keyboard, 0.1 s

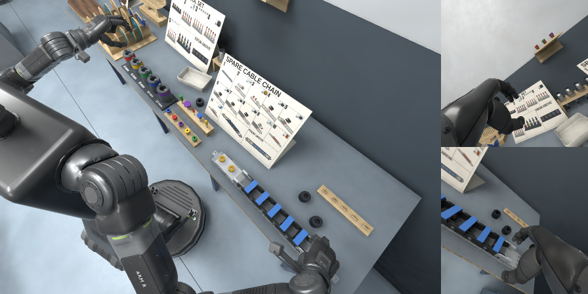R 230 684 0, 0 100 0, 75 0 66, 70, tips 15 4 124, 23 89 126, 6 90 126, -10 40 66, -21 39 59. L -378 472 731, 49 71 51, -49 71 -51, 41, tips 15 -19 124, 24 -75 125, 6 -74 125, -10 -40 66, -22 -39 59. Base. Camera 817, -3 88 46, 100 3 0

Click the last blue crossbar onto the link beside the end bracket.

R> a7 r8 s9
